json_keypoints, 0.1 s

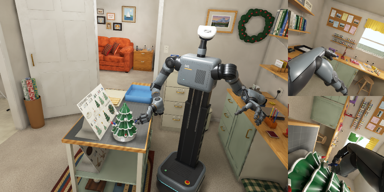R 567 -200 151, 69 -65 -32, 68 73 -1, 1, tips 17 34 123, 24 58 125, 6 45 65, -13 42 58. L 369 419 338, 83 -33 -46, -47 -86 -22, 96, tips 17 13 122, 29 -106 123, 6 -107 125, -18 -107 121. Base. Camera 1453 450 836, -75 -51 -41, -58 81 5
{"right": {"points": [484.4, -122.0, 189.1, 560.4, -207.1, 150.7, 574.4, -192.0, 150.5], "thumb": [16.9, 34.2, 123.4], "index": [24.4, 57.6, 124.5], "middle": [5.6, 45.0, 64.9], "ring": [-13.5, 42.4, 57.9]}, "left": {"points": [270.1, 458.8, 393.6, 342.1, 369.7, 325.4, 396.1, 469.1, 351.3], "thumb": [16.8, 12.6, 122.0], "index": [29.1, -106.0, 123.5], "middle": [5.6, -106.9, 124.6], "ring": [-18.0, -107.0, 121.0]}, "base": [0.0, 0.0, 0.000]}

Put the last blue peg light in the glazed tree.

{"right": {"points": [485.4, -125.5, 184.0, 561.6, -210.3, 145.5, 575.2, -195.7, 145.3], "thumb": [18.3, 40.5, 121.5], "index": [23.5, 51.8, 122.6], "middle": [5.6, 45.0, 64.8], "ring": [-13.2, 41.5, 58.3]}, "left": {"points": [270.1, 458.8, 393.7, 342.1, 369.8, 325.5, 396.0, 469.2, 351.4]}, "base": [0.0, -0.1, 0.000]}
